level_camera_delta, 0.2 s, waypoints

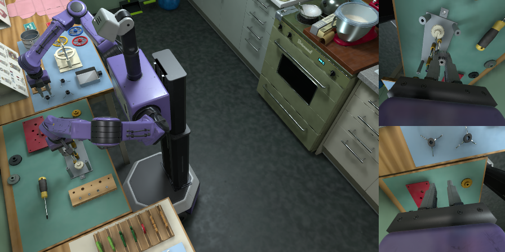R -722 1168 1112, 0 100 0, 90 0 44, 28. L -540 1169 766, -10 99 14, -84 0 -54, 18. Base. Camera 1309, 1 79 61, 100 -1 0

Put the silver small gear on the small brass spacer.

R500500500 L505498514501503499482 B500500500
